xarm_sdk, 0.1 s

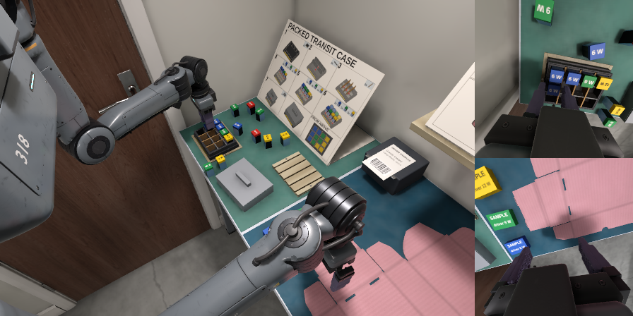R 414 -168 134, 0 0 -100, 0 -100 0, 94. L 348 436 60, 0 0 -100, 11 -99 0, 34. Base. Camera 239 -351 739, 15 64 -75, 92 -37 -13
right.set_servo_cartesian([413.9, -168.2, 133.9, 180.0, 0.0, 0.0])
right.set_gripper_position(850)
left.set_servo_cartesian([348.2, 435.6, 59.9, 179.8, 0.0, 6.4])
left.set_gripper_position(308)
base.move(0.0, 0.0, 0.0)

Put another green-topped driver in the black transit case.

right.set_servo_cartesian([414.1, -168.1, 133.9, 180.0, 0.0, 0.0])
left.set_servo_cartesian([372.5, 445.0, 68.9, 179.8, 0.0, 5.9])
base.move(0.0, -0.2, 0.0)
